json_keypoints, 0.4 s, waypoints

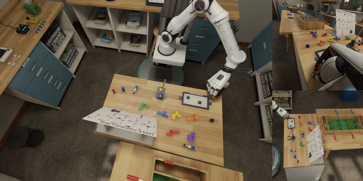R 480 436 33, 31 28 -91, 71 -70 3, 9, tips 22 46 177, 22 90 178, 9 62 105, -14 57 94, -30 55 85. Base. Camera 947 -27 958, -38 -15 -91, -23 97 -6
{"arm": {"points": [441.8, 401.7, 141.9, 469.3, 445.7, 32.7, 489.9, 425.4, 33.6], "thumb": [21.5, 45.8, 176.7], "index": [22.0, 90.4, 177.9], "middle": [9.2, 61.7, 105.0], "ring": [-13.9, 56.9, 93.9], "little": [-30.0, 55.1, 84.9]}, "base": [0.0, 0.0, 0.000]}

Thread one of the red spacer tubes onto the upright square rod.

{"arm": {"points": [441.8, 401.5, 141.9, 472.3, 442.5, 32.9, 486.7, 428.3, 33.4], "thumb": [21.1, 52.2, 176.7], "index": [22.1, 84.2, 178.0], "middle": [9.1, 61.8, 105.2], "ring": [-14.0, 56.5, 93.3], "little": [-29.8, 55.6, 84.3]}}
